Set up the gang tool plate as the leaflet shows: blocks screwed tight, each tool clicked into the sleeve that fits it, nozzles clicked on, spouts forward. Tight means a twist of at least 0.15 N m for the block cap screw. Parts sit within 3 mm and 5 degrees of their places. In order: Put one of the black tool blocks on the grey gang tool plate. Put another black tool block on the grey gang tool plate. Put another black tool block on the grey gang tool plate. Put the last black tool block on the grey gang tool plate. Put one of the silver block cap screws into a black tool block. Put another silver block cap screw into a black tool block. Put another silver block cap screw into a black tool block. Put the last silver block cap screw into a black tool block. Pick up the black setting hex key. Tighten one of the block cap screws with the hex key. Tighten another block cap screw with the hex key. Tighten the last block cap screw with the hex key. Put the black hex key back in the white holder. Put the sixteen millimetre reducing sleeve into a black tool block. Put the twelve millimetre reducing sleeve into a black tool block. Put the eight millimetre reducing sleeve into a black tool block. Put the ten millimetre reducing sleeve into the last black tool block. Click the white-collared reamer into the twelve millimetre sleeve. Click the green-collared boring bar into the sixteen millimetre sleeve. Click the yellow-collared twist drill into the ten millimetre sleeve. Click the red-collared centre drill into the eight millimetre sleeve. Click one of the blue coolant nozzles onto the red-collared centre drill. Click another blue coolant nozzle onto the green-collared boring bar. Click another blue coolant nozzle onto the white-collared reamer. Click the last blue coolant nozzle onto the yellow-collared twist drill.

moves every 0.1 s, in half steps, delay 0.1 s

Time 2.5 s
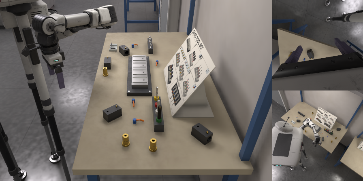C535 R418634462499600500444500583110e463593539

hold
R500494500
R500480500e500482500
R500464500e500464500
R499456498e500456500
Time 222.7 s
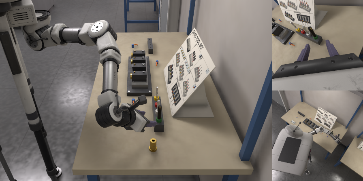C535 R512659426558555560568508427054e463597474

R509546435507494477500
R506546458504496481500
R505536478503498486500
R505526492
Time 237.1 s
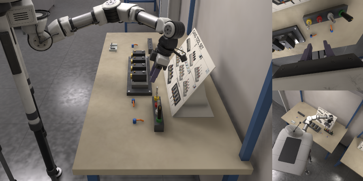C535 R517643473465594500501500400039e474591536

R532536427500500507500
R523540450499500506500
R513536475500500504500
R506528491
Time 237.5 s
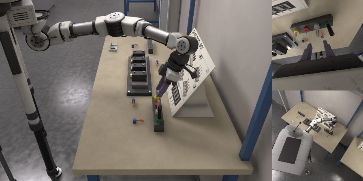C535 R522651461459591500501500400039e476598518

hold
R500504500
hold
hold
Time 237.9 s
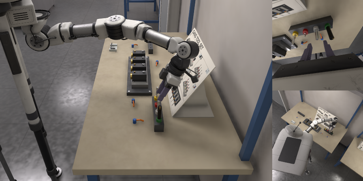C535 R522652461459591500501500400039e476599518

R501500502
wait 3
R499516498498500501500
R496534498497498502500
R497552499
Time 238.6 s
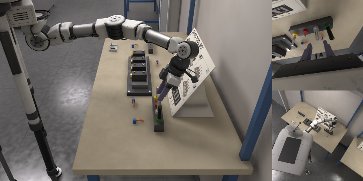C535 R522655461459591499501500400039e477601519

R500560500
R499564498
R499560498
R500546500
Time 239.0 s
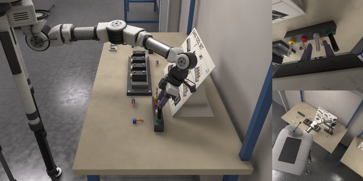C535 R522668460458591498502499400039e477608519

R500530500
R500514500
hold
hold
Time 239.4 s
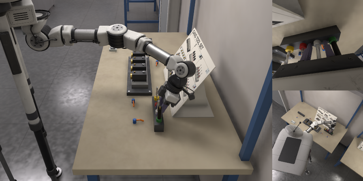C535 R522673460459591498502499400039e477610519

R500500500499500498461
hold
hold
hold
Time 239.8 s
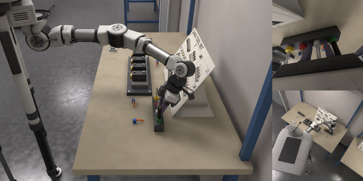C535 R522674460459591498502498400025e477610520

hold
hold
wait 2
R500486500
R500472500
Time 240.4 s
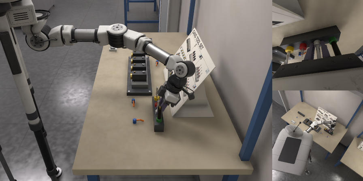C535 R522673460459591498502498400023e477609520

R500456500
R498446501
R489446505
R476454511
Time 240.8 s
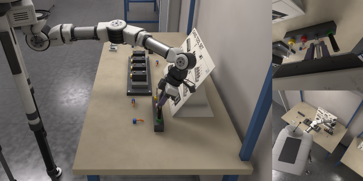C535 R521662461459591498502498400023e477604522

R464470518
R454484520
R449494521
R452498521
